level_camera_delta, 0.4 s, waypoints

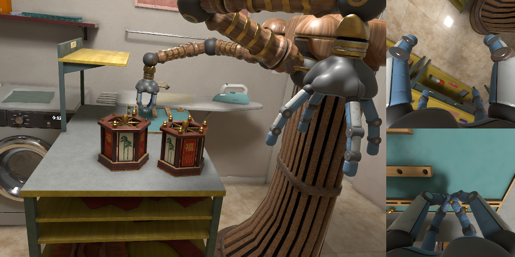R -223 473 1593, -5 100 -1, -54 -3 -84, 10, tips 0 -15 178, 14 0 178, 0 15 178, -15 0 178. L 297 204 571, 0 100 0, -2 0 100, 195, tips 0 110 179, 110 0 179, 0 -110 179, -110 0 179. Base. Camera 544, 3 33 94, 99 -10 0

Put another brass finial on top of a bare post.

R525446361500491498490t500508495i486500492m500488493r514500492 L500500499500500500500 B500500500
